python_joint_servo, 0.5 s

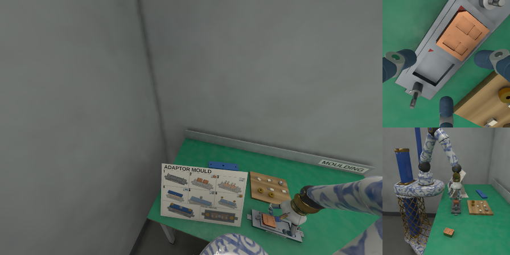R joints 32 27 18 131 -19 25 -16, 389 -94 92, 0 0 -100, 95 31 0, 69, tips 0 -44 147, 37 21 146, -36 21 147. Torso joints 577. Base. Camera 15 192 812, 68 37 -63, 48 -88 0
arm.servo_j([0.567, 0.468, 0.321, 2.280, -0.336, 0.434, -0.282])
arm.gripper.move(0.069)
arm.move_thumb(0.000, -0.044, 0.147)
arm.move_index(0.037, 0.021, 0.146)
arm.move_middle(-0.036, 0.021, 0.147)
torso.move(0.577)
base.move(0.000, 0.000, 0.000)

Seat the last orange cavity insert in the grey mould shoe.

arm.servo_j([0.992, 0.544, 0.474, 2.027, -0.386, 0.660, -1.036])
arm.gripper.move(0.078)
arm.move_thumb(0.000, -0.047, 0.147)
arm.move_index(0.041, 0.024, 0.146)
arm.move_middle(-0.040, 0.024, 0.147)
